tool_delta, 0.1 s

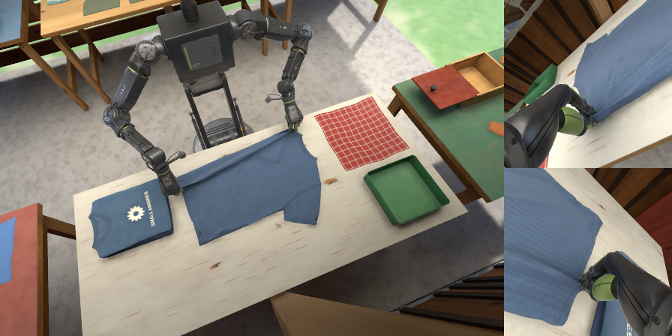R -392 1096 418, -5 99 13, 34 14 -93, 0, tips 17 44 123, 25 51 126, 5 42 123, -10 43 56, -22 42 51. L 160 1109 750, 7 98 -16, -35 18 92, 0, tips 15 -36 125, 25 -49 125, 6 -51 125, -10 -43 56, -22 -42 51. Base. Camera 1138, -4 90 43, 100 4 0

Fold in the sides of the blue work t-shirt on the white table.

R499506506499500500500t503534479i491477489m498488492r500500500l500500500 L500500500500500500500t505459478i492520490m498518489r500500500l500500500 B500500500
